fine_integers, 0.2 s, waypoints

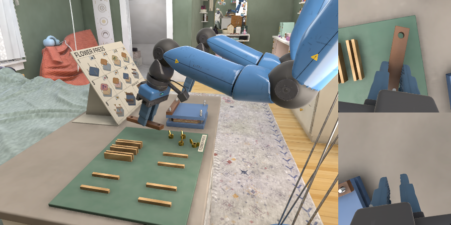R 538 -313 82, 34 -7 -94, -20 -98 0, 20. L 609 11 69, 35 -8 -93, -34 -94 -4, 21. Base. Camera 354 680 362, 24 -90 -36, -97 -25 -2
53805,-31317,8233,30418,-3135,5470,1967,60885,1071,6948,30183,-5426,5767,2095,0,0,0

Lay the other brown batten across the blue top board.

53800,-31321,8235,30417,-3136,5475,1967,59791,-187,7610,29547,-7966,5843,1083,8,-13,-1
